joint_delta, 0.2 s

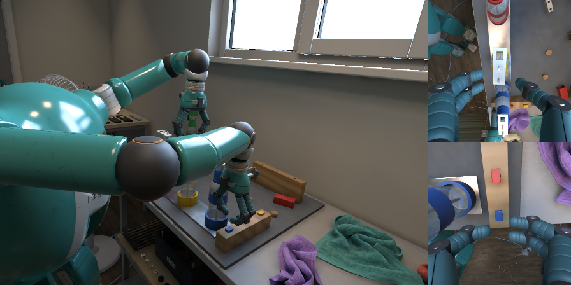R joints 100 31 -76 77 -87 88 -68, 505 -3 105, 0 0 -100, 70 -71 0, 24, tips 0 -21 129, 12 21 130, -12 19 130. L joints 117 77 -78 119 -61 93 107, 356 194 269, -3 0 -100, 78 62 -2, 49, tips 0 33 145, 12 -32 147, -12 -33 147. Torso joints 474. Base. Camera 469 -603 510, -4 95 -31, 99 7 8

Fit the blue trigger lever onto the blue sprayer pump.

R483493491496486483498497t500501500i500499500m500499500 L500500500500500500500501t500500500i500500500m500500500 B500500500
